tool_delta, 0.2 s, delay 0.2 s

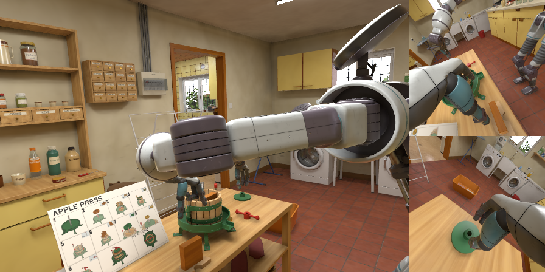R 214 541 1575, -1 100 0, 56 0 83, 51, tips 22 22 153, 34 94 155, 9 94 154. L -64 408 948, 16 98 -10, -68 4 -73, 77, tips 21 8 153, 21 -124 154, 9 -55 92. Camera 628, -1 14 99, 100 5 0

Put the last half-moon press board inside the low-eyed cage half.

R500499500500500500499t500501500i500500500m500500500 L513553553499517501499i500500500m500500500
